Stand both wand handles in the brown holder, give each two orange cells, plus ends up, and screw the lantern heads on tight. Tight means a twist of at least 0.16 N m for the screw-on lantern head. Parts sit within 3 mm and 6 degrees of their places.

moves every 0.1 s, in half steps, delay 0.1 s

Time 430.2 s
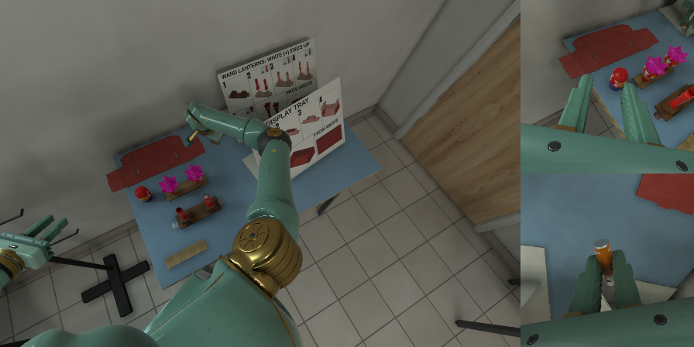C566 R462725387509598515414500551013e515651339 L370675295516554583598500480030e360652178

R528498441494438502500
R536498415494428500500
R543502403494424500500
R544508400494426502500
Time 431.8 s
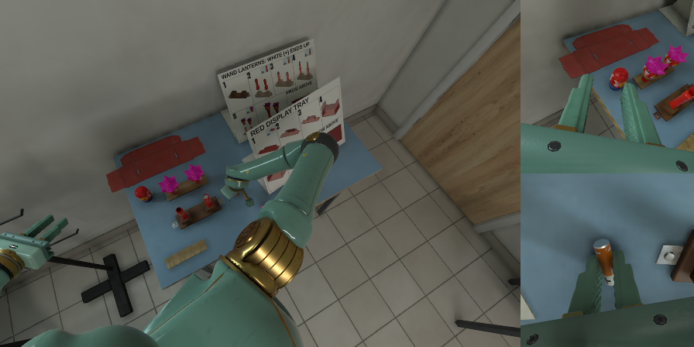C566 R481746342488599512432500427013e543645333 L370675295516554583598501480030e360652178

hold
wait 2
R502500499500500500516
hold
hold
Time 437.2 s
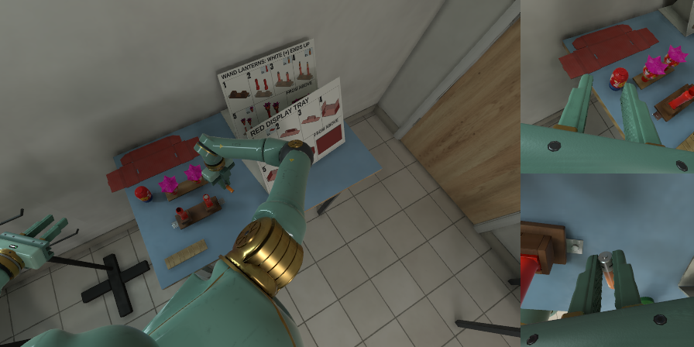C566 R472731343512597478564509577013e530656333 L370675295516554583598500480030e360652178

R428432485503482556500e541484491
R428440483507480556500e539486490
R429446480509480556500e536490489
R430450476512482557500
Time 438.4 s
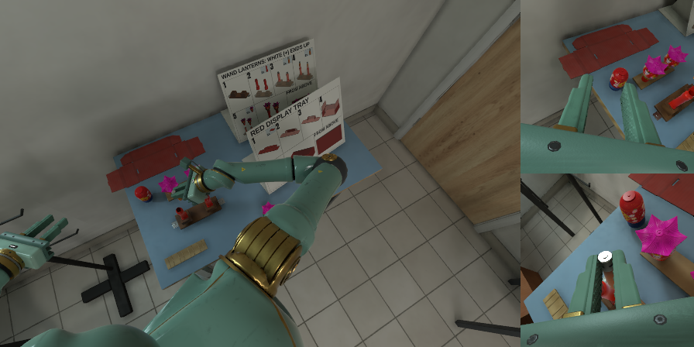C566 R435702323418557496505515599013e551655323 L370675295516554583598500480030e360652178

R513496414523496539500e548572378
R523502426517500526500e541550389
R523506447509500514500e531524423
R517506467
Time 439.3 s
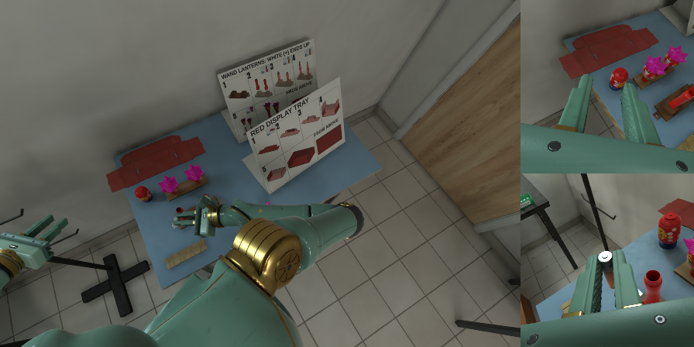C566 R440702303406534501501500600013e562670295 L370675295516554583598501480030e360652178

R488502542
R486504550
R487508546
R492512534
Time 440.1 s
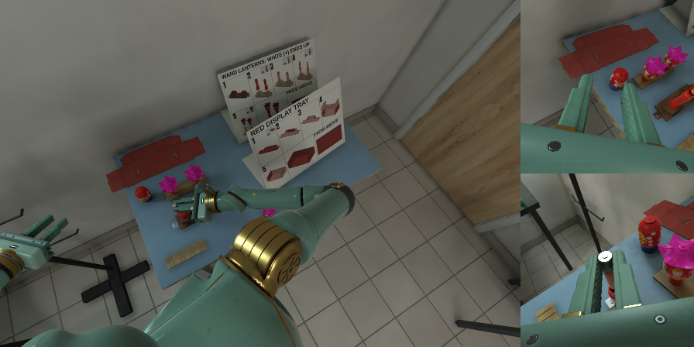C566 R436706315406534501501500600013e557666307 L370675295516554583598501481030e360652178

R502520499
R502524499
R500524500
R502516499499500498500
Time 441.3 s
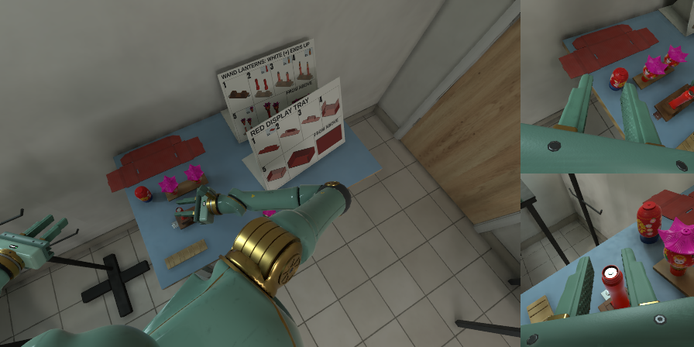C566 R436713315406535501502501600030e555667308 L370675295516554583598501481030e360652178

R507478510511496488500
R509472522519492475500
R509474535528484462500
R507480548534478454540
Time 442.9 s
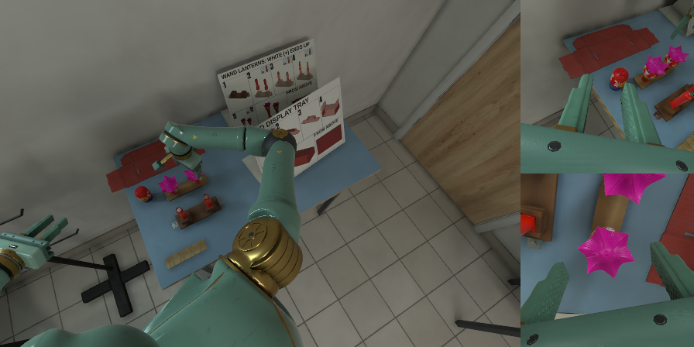C566 R443713351495600500416496554084e518651339 L370675295516554583598501481030e360652178

hold
R502502499501498497500
hold
hold
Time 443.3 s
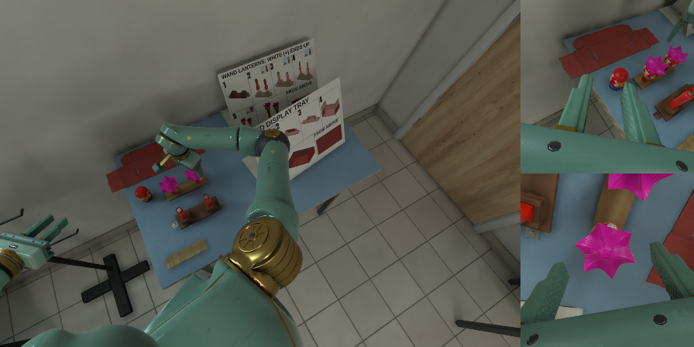C566 R443716352500600500414501551084e514651339 L370675295516554583598501481030e360652178

R502518499
R504538501501502502500
R505554503
R506558505500502500500
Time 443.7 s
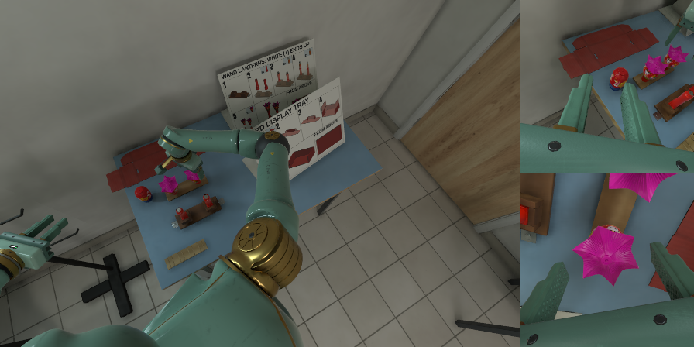C566 R443721352500600500414500552084e514653338 L370675295516554583598500481030e360652178

R505552503
R504542501
R502532499
R502526499
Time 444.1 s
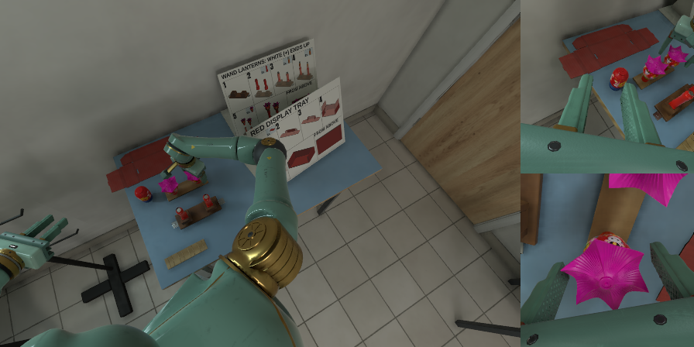C566 R444732352500600500415501552084e512658336 L370675295516554583598500481030e360652178

R502514499
R502504499500500500460
R500498500500500500460
R500498500500500500460
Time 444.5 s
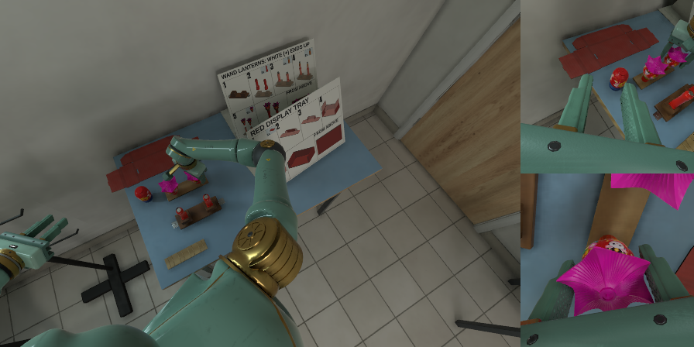C566 R444735352500600500415501553060e512659335 L370675295516554583598501481030e360652178

R500498500501500502490
R502496499501500502490
R501476497500500500490
R501450496
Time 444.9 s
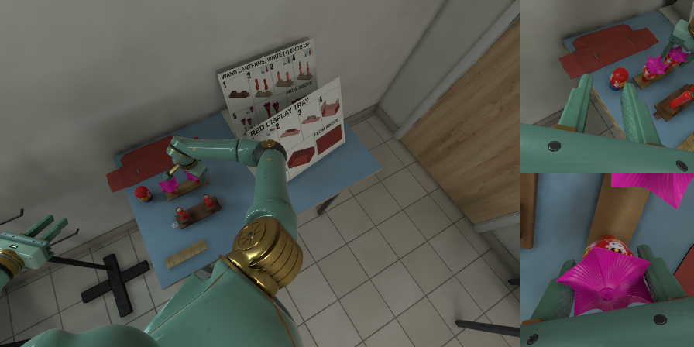C566 R444734352500600500415500552060e512659335 L370675295516554583598500480030e360652178

R505422490
R511406482500496500500
R518400469500474500500
R522404457497448499500
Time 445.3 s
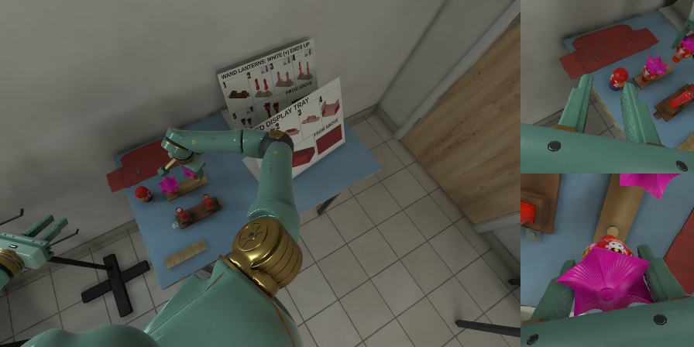C566 R446717350499600501413499550060e516652338 L370675295516554583598500480030e360652178

R530416449497426497500e535456510
R535430443497414497500
R534450441497408499500
R531466444497406499500
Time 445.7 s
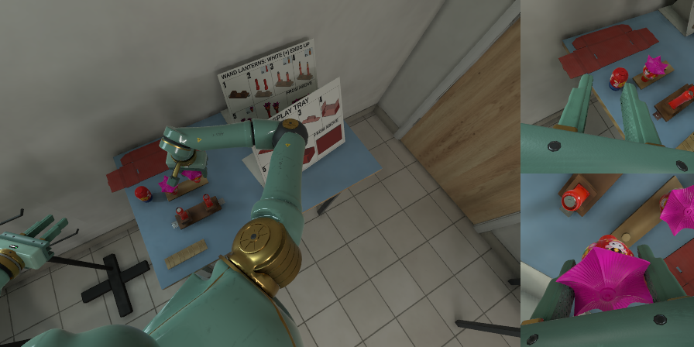C566 R452700339500600501400500496060e524642341 L370675295516554583598500480030e360652178

R528482449497406499500
R526496456499412498500
R518508469499430498500
R511514482499452498500
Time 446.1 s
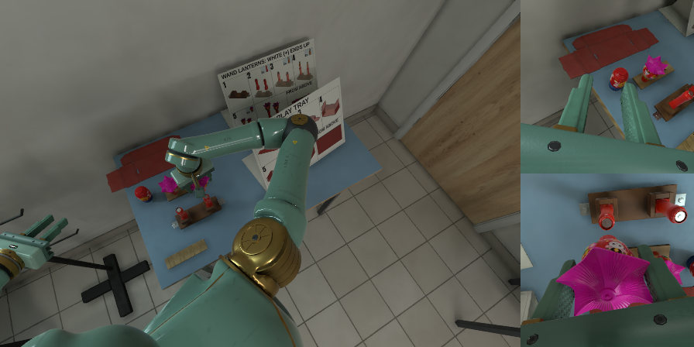C566 R458698329500600501423500436060e529637341 L370675295516554583598500480030e360652178

R505510490497474499500
hold
R500500500500500500500
R500500500
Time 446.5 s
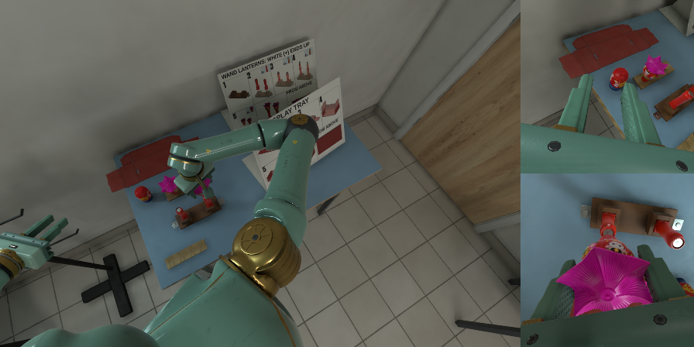C566 R459699327500600500435500424060e529637341 L370675295516554583598500480030e360652178

hold
R501502497
R503510497
R505520494
R503522497
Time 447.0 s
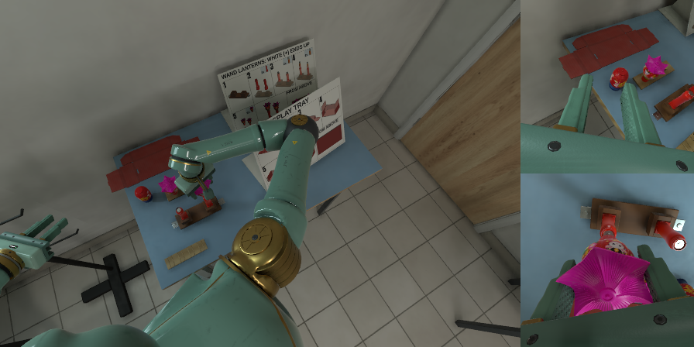C566 R459701327500600500434500424060e529637341 L370675295516554583598501481030e360652178

R502518499
R502516499
R501514497
R500514500
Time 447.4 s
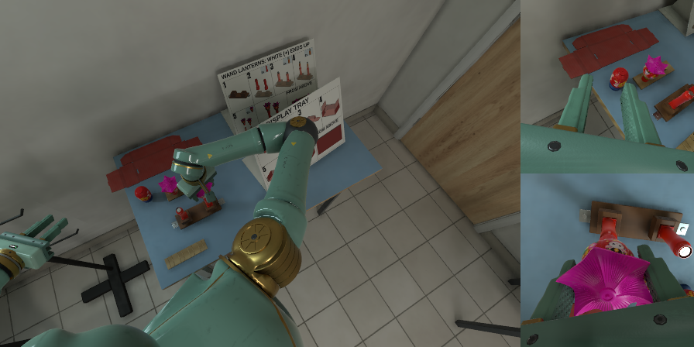C566 R459705326500600500434500424060e529639340 L370675295516554583598500481030e360652178

R500514500
hold
hold
R502502499498500501500
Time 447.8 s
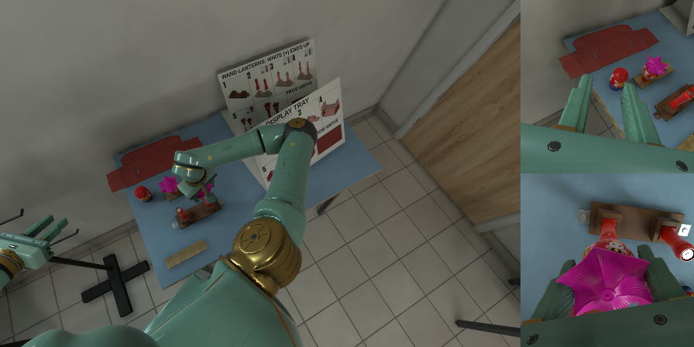C566 R459707326500600500434500425060e529640340 L370675295516554583598501481030e360652178

hold
hold
R499502498500544500500
R499504498500588500500
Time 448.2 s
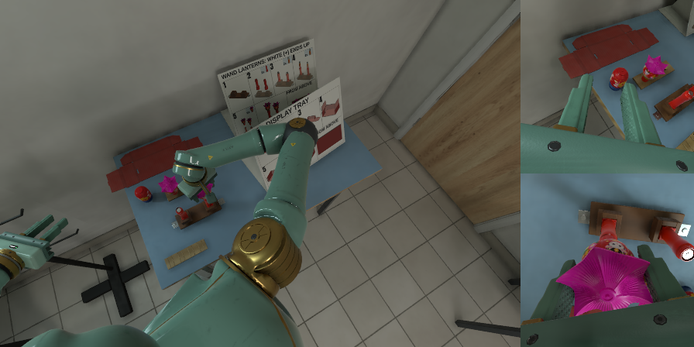C566 R459707327500600500432500427060e529640340 L370675295516554583598501481030e360652178

R500504500501608502500
R500504500501610502500
R500504500501610502500
R500504500501610502500
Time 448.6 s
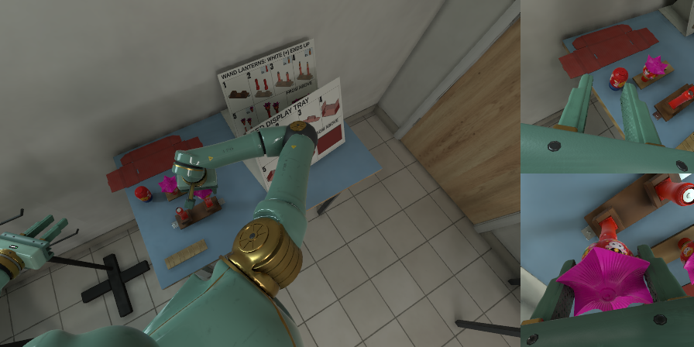C566 R459707326500600500400500496060e530642339 L370675295516554583598501480030e360652178

R500504500501610502500
R500504500503610501500
R498504501503610501500
R498504501503610501500e505524490
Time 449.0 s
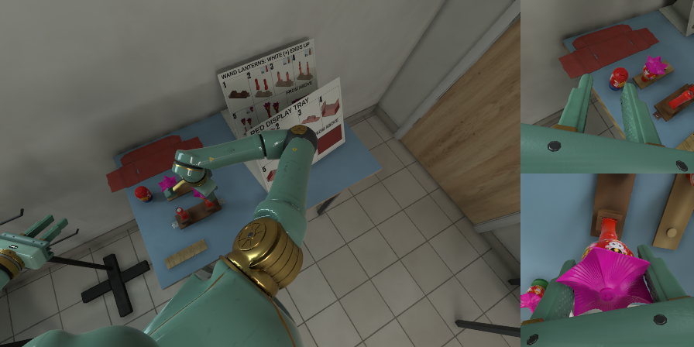C566 R459708326500600499428501569060e530645338 L370675295516554583598501480030e360652178

R501504502503610501500
R501504502503610501500
R501504502503612501500
R501504502504612499500
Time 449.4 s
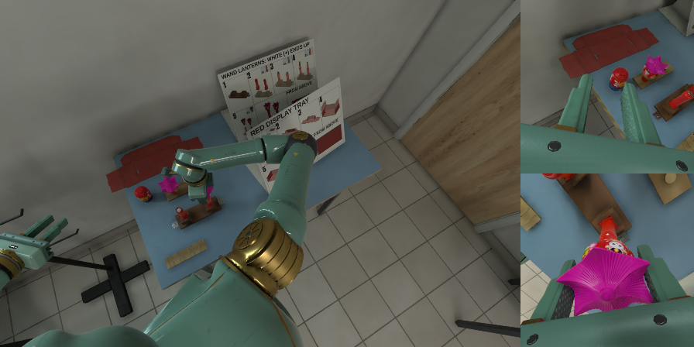C566 R459708326500600498500502600060e531649336 L370675295516554583598501481030e360652178

R501504502504610499500
R501504502502602499500
R503504501502566499500e501506496
hold
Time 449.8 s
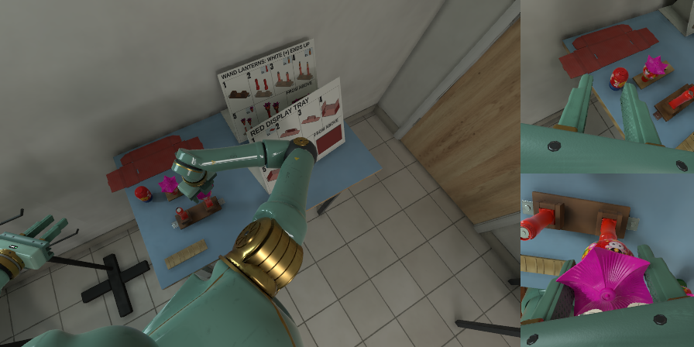C566 R459708326499600499568502573060e532654334 L370675295516554583598500480030e360652178

hold
hold
R503502501501500497523
R503500501501494497500
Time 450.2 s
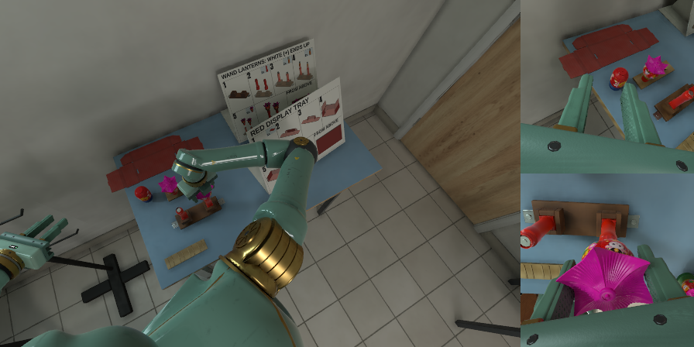C566 R459708326499600499572502570063e532653334 L370675295516554583598500481030e360652178

R501498502502458499500
R502498499500418500500
R502498499500398500500
R500500500500394500500
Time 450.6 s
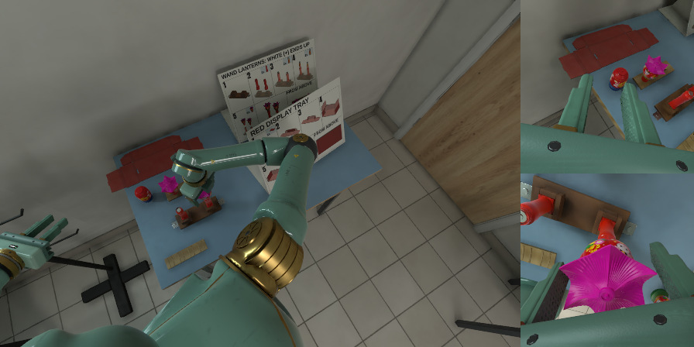C566 R459708326500600499539501592083e531651335 L370675295516554583598501480030e360652178

R500500500500394500500
R502498499500394500500
R500498500500394500500
R500498500498394501500
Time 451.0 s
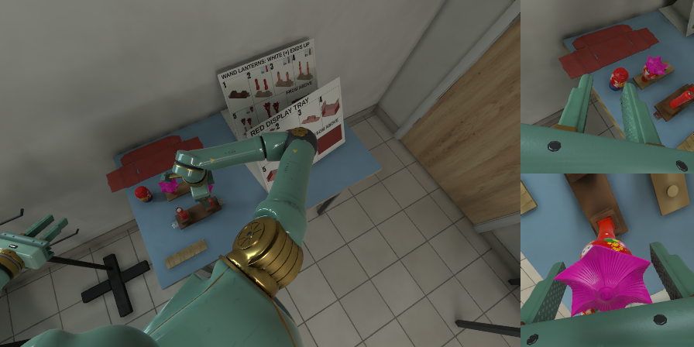C566 R459708326500600500462500592083e531646337 L370675295516554583598501481030e360652178

R500498500497394499500
R500500500500394500500
R500500500500396500500
R502498499500394500500
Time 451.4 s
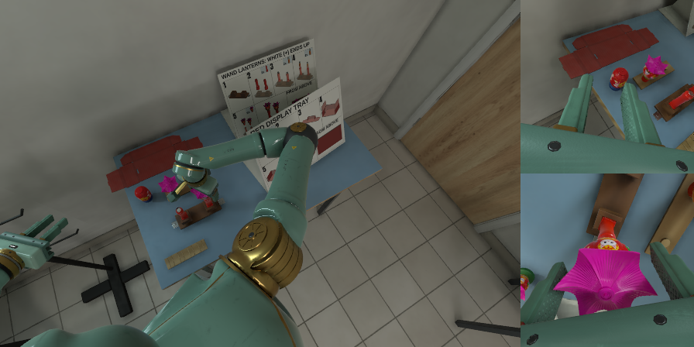C566 R459708327500600500408500538083e530643339 L370675295516554583598501481030e360652178

R501498497500394500500
R499500498500394500500
R500500500499394498500
R501498502499402498500
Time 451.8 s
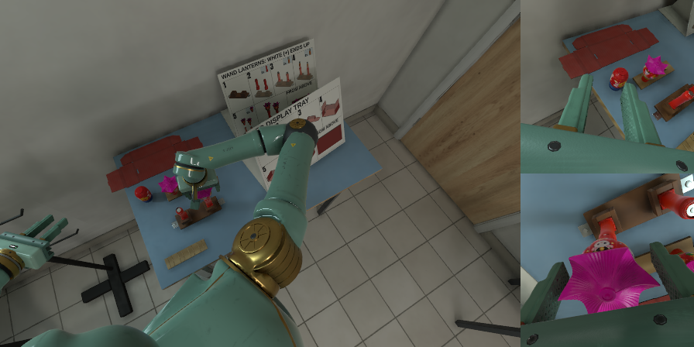C566 R459708326499600500408499461083e530640340 L370675295516554583598501481030e360652178

R500498500500438500500
R502500499500478500500
R502500499
hold
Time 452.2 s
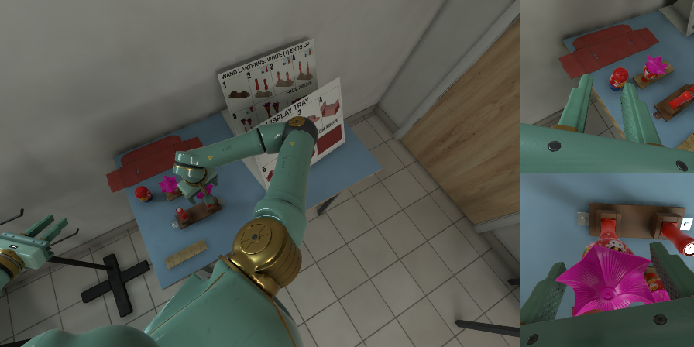C566 R459708326500600500429500430083e529639340 L370675295516554583598501480030e360652178

R499498498500500500460
R499498498500500500460
R500500500500500500460
R500500500500500500490
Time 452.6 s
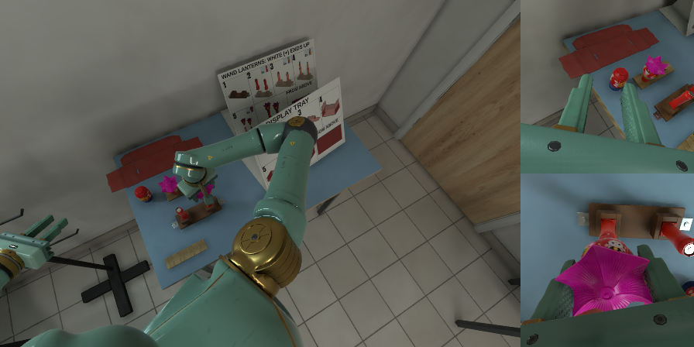C566 R459708326500600500428500430060e529639340 L370675295516554583598501480030e360652178

R502500499500508500490
R502500499500544500490
R500500500500584500500
R500500500500602500500
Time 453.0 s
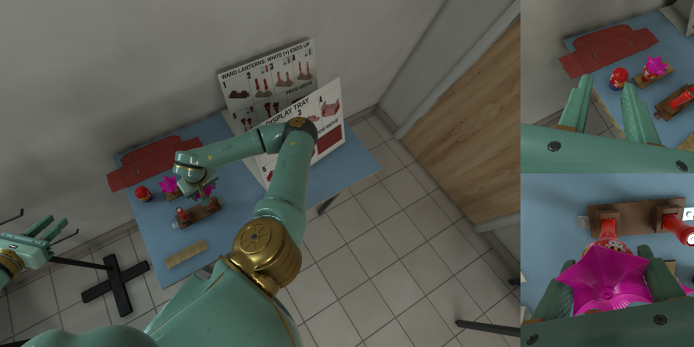C566 R459708326500600500415500447060e529639340 L370675295516554583598501481030e360652178

R500500500500606500500
R500502500501606502500
R500502500503606501500
R500502500503606501500
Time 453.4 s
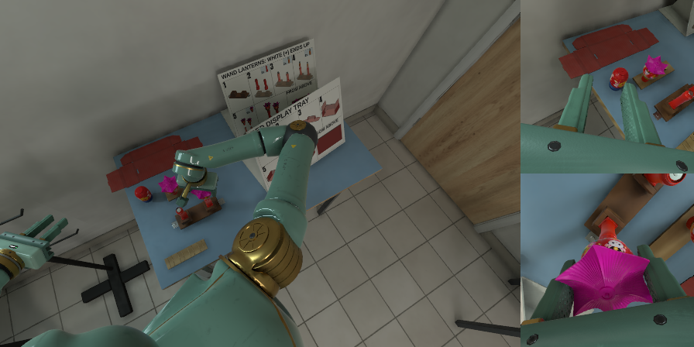C566 R459708326500600499403500523060e530642339 L370675295516554583598501480030e360652178

R500502500502606499500e504522492
R500502500502606499500
R500502500503606501500
R501502502503604501500
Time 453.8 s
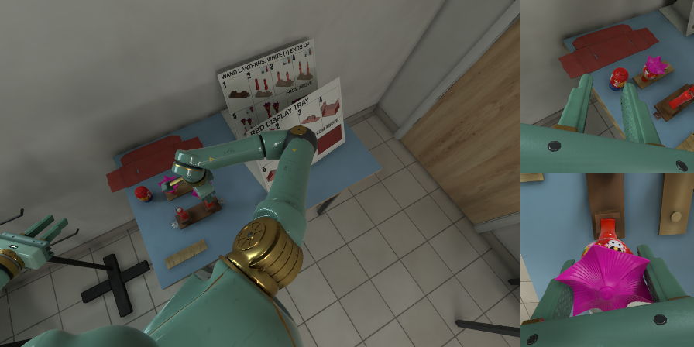C566 R459708326500600499448501585060e530645338 L370675295516554583598500480030e360652178

R501502502502604499500
R501502502502606499500
R500502500504606499500
R500502500504606499500
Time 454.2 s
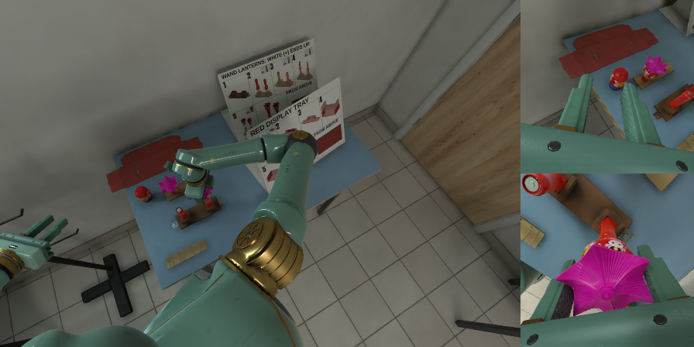C566 R459708326500600498523502597060e531649336 L370675295516554583598500480030e360652178

R503502501502598499500
R503502501502564499500
hold
hold
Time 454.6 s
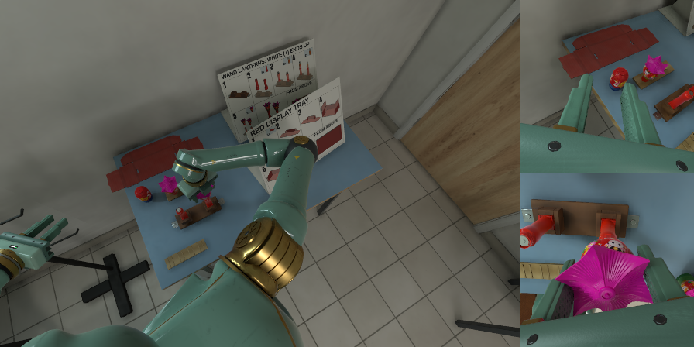C566 R459708326499600499572502570060e532652335 L370675295516554583598501480030e360652178

hold
R503502501501500497523
hold
hold
R500498500
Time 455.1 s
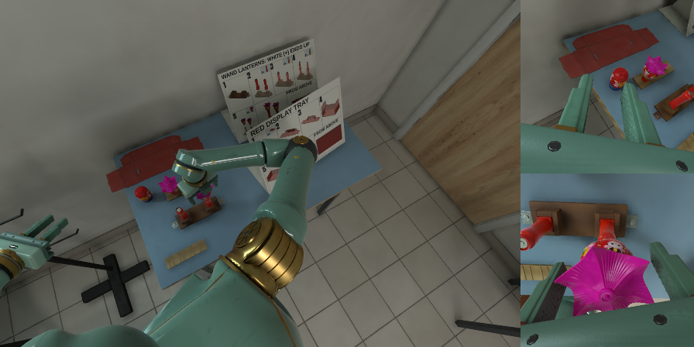C566 R459709326500600499572501569083e531653335 L370675295516554583598501480030e360652178

R499498498500476500500
R500498500500434500500
R500498500500404500500
R500498500500394500500
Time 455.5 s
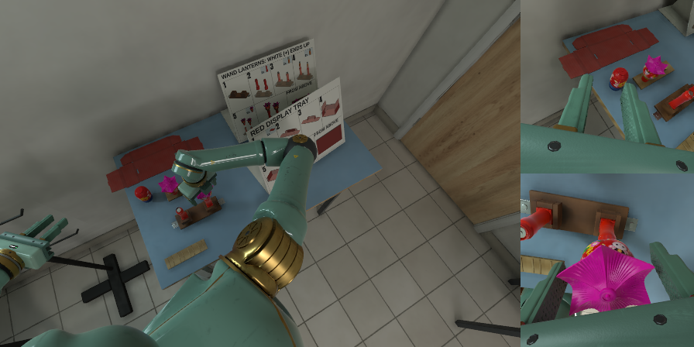C566 R459708326500600499555500583083e531651335 L370675295516554583598501481030e360652178

R502500499498394501500e502486506
R502500499498396501500
R500500500498394501500
R500498500500394500500
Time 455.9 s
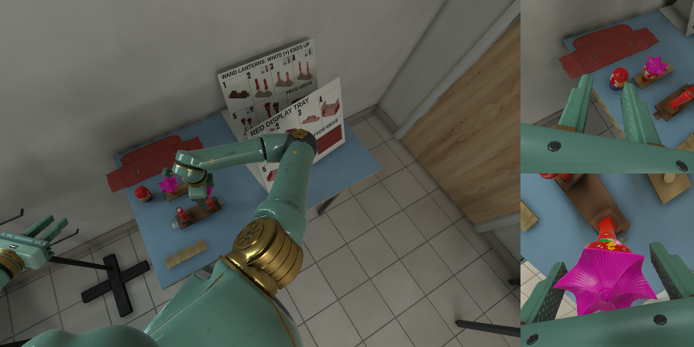C566 R459709326500600499480501598083e531648337 L370675295516554583598500480030e360652178

R500498500500394500500
R500498500500394500500
R500498500498394501500
R502500499498394501500
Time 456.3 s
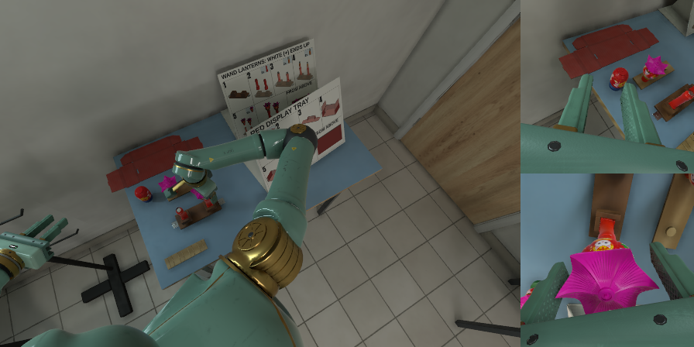C566 R459708327500600500417500555083e530644338 L370675295516554583598501481030e360652178

R502500499500396500500
R500498500500396500500
R499498498499394498500
R499500498499394498500
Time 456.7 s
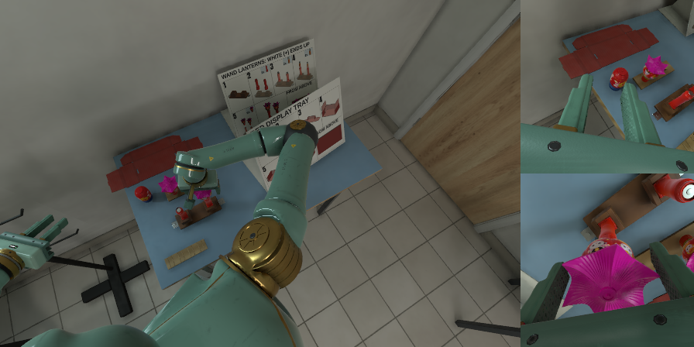C566 R459708327499600500402499480083e530641340 L370675295516554583598501481030e360652178

R500500500500418500500
R503498501500460500500
R502498499
hold
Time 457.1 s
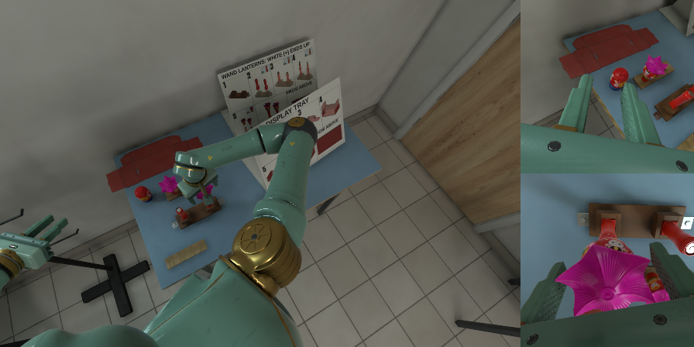C566 R459708327500600500428500430083e529639340 L370675295516554583598501481030e360652178

R499500498500500500460
R500500500500500500460
R500500500500500500460
R502500499500500500490
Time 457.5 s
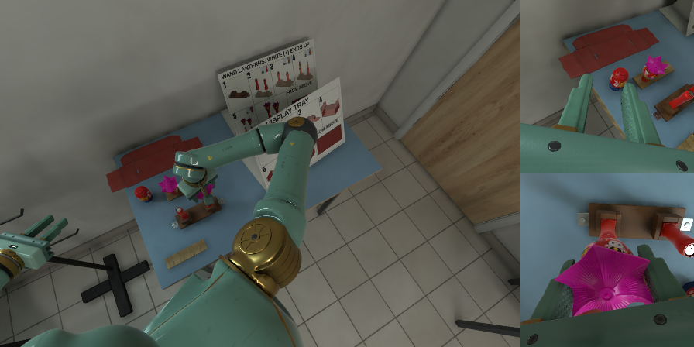C566 R459708326500600500428500430060e529639340 L370675295516554583598500481030e360652178

R502500499500508500490
R500500500500544500490
R500500500500584500500
R500500500500602500500
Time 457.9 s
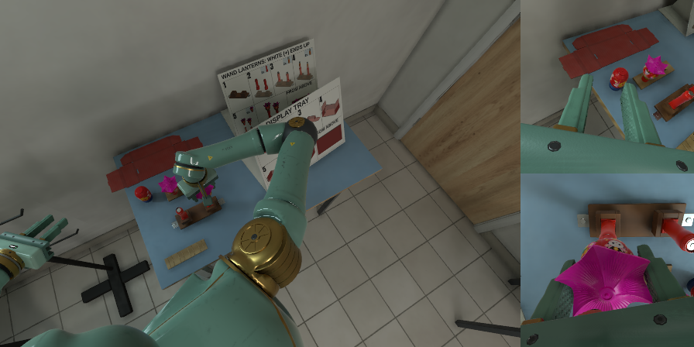C566 R459708326500600500420500440060e529640340 L370675295516554583598501481030e360652178

R500500500501604502500
R500500500501606502500
R500500500503606501500
R500500500502606499500
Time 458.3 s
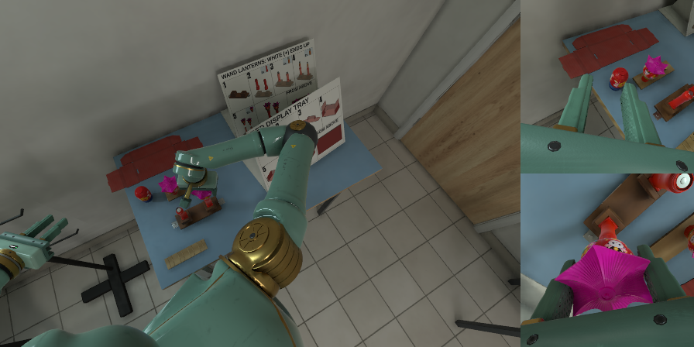C566 R459708326500600499401500513060e530642339 L370675295516554583598501480030e360652178

R500500500502606499500
R500502500503606501500
R500502500503606501500
R500502500503606501500e505522490
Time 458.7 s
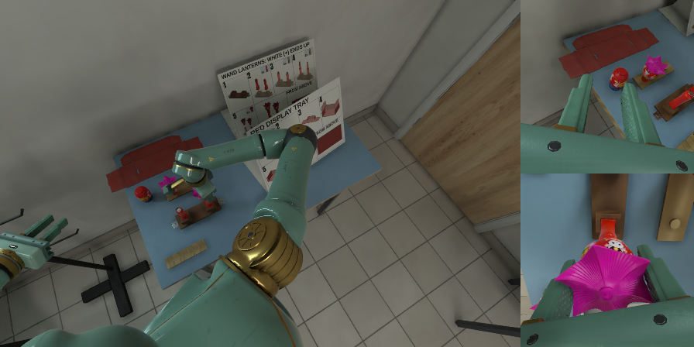C566 R459709326500600499439501579060e530645338 L370675295516554583598501480030e360652178

R500502500502606499500
R501502502502606499500
R501502502502606499500
R501502502502606499500
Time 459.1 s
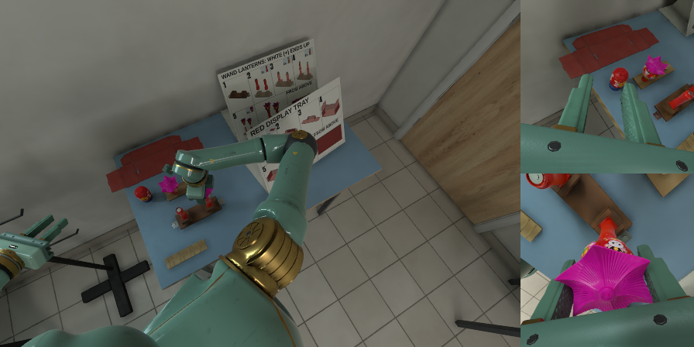C566 R459709326500600499513501599060e531649336 L370675295516554583598501481030e360652178

R502502499504600499500
R502502499504562499500
R503502501502522499500
hold
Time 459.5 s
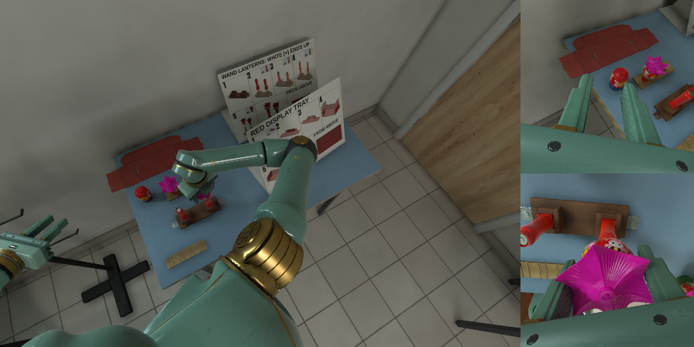C566 R459709326499600499571501571060e532652335 L370675295516554583598500480030e360652178

hold
R503502501502500499523
hold
R500500500
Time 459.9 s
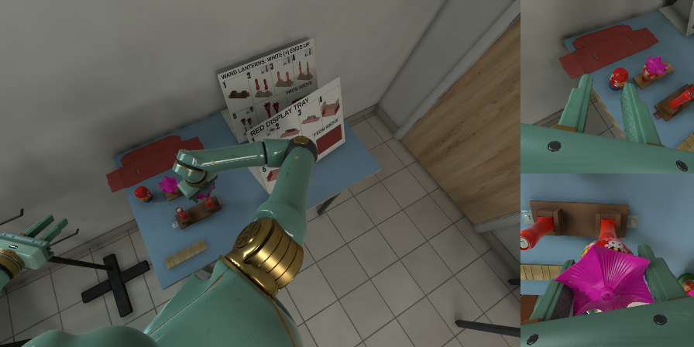C566 R459709326499600499572501569075e532653334 L370675295516554583598501480030e360652178

hold
R499498498501492497500
R502500499499456498500
R500500500500416500500
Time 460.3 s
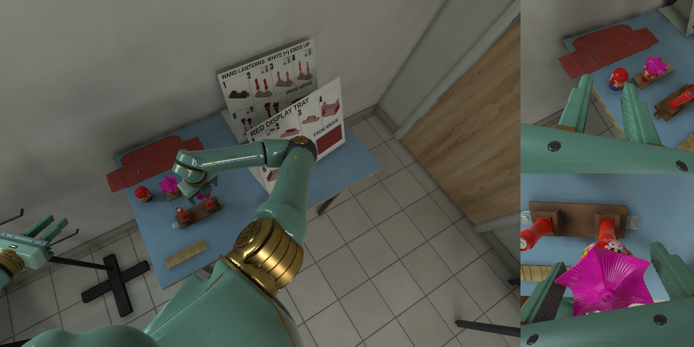C566 R459709326500600500571500571083e531653335 L370675295516554583598501480030e360652178

R500498500500398500500
R502498499498394501500
R502498499498394501500
R500500500500394500500
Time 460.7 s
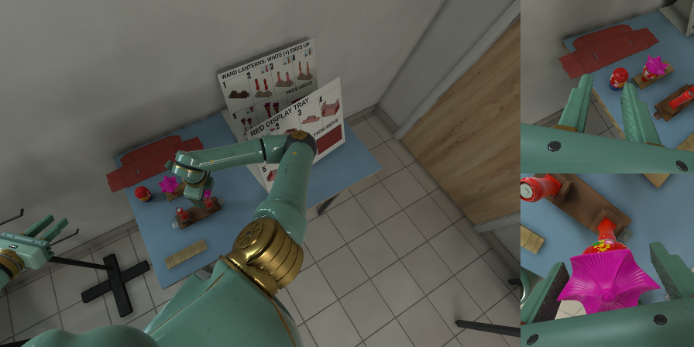C566 R459709326500600500510500600083e531648337 L370675295516554583598501481030e360652178

R500500500500394500500
R502498499498394501500
R500498500498394501500
R500498500500394500500
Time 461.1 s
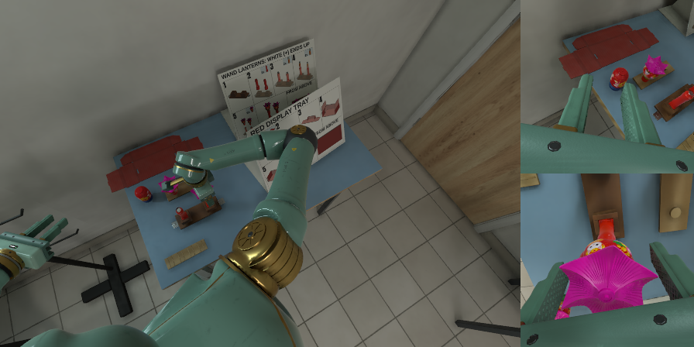C566 R459709326500600500436500577083e530644338 L370675295516554583598500481030e360652178

R500500500500396500500
R499500498500394500500
R500498500500394500500
R502498499499394498500
